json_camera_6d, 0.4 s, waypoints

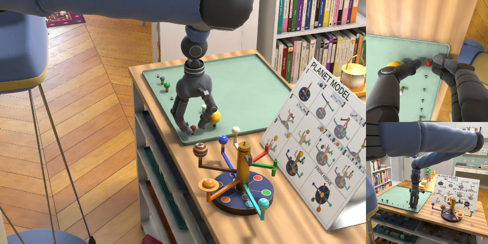R 35 7 1877, 1 85 53, -93 20 -30, 25, tips 0 -25 177, 15 23 179, -15 23 178. Base. Camera 1047, -1 -85 -53
{"arm": {"position": [0.035, 0.007, 1.877], "rotation": [0.358, 0.491, -0.794, -0.934, 0.197, -0.299], "gripper": 0.025, "thumb": [0.000, -0.025, 0.177], "index": [0.015, 0.023, 0.179], "middle": [-0.015, 0.023, 0.178]}, "base": [0.000, 0.000, 0.000]}

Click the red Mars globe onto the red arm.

{"arm": {"position": [0.034, 0.007, 1.877], "rotation": [0.358, 0.491, -0.794, -0.934, 0.197, -0.299], "gripper": 0.015, "thumb": [0.000, -0.020, 0.177], "index": [0.015, 0.017, 0.179], "middle": [-0.015, 0.018, 0.178]}, "base": [0.000, 0.000, 0.000]}
